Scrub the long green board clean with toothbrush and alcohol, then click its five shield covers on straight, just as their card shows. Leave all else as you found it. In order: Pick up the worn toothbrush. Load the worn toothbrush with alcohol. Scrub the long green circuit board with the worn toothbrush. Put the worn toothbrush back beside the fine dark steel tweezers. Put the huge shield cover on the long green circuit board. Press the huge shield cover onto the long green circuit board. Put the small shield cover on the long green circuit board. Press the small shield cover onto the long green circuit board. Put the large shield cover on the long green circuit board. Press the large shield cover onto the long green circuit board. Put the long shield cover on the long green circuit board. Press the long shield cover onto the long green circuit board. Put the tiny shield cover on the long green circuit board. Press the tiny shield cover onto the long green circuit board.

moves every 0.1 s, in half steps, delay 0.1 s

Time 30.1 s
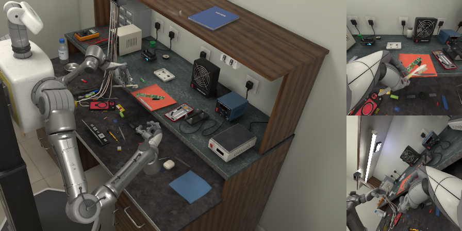C539 R489770563439500579579501561014t516529622i518572623m506547580r489544572e440768443 L463769638540583461439493421006t517461634i524439636m507440636r488442631e362786643

Lt500477491 B500500466
Lt500477491 B500500456
Lt500477491 B500500447
Lt500477491 B500500440
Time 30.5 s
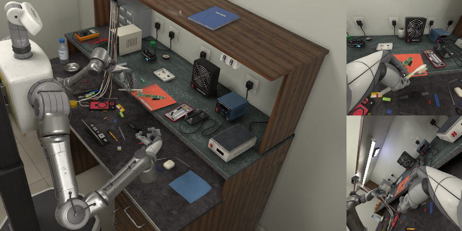C539 R491770551446500584584501554014t516529622i518572623m506547580r489544572e431768436 L471769628536583457431493428006t517461634i524439636m507440636r488442631e371786643

Lt500477491 B500500433
Lt500477491 B500500427
Lt500477491 B500500422
Lt500477491 B500500419
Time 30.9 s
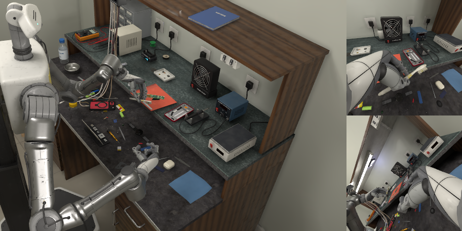C539 R490770526463500593593501537014t516529622i518572623m506547580r489544572e409768425 L485769606528583451419493442006t517461634i524438636m507440636r488442631e390786639

Lt500477491 B500500417
Lt500477491 B500500416
Lt500477491 B500500417
Lt500477491 B500500419
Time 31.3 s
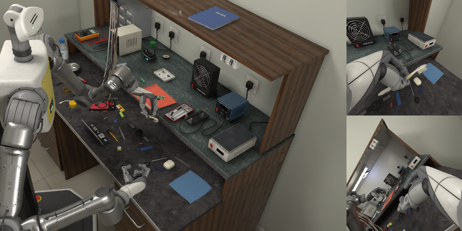C539 R482770496487500599599501513014t516529622i518572623m506547580r489544572e379768417 L497769574515583446407493463006t517461634i524438636m507440636r488442631e412786630

Lt499477491r500505497 B500500422
Lt499477491 B500500426
Lt499477491 B500500432
Lt499477491r501503498 B500500439
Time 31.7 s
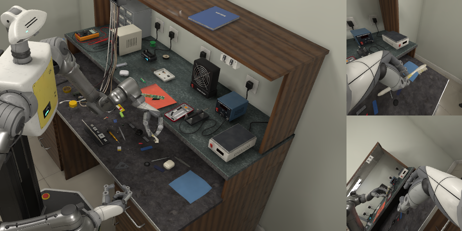C539 R468770470509500600600501491014t516529622i518572623m506547580r489544572e350768416 L500769543502583444401493485006t517461634i524438636m507440635r488443631e430786616

Lt499477491i499513495 B500500446
Lt499477491 B500500455
Lt499477491m499506497 B500500464
Lt499477491i497512495 B500500474
